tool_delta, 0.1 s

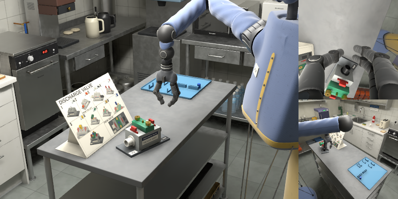R 73 881 1963, 0 100 -1, 92 0 -38, 24, tips 0 -24 176, 15 23 178, -15 22 178. Base. Camera 1025, -1 40 91, 100 2 0

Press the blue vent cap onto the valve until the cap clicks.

R505500500500501499500t500501500i500499500m500499500 B500500500
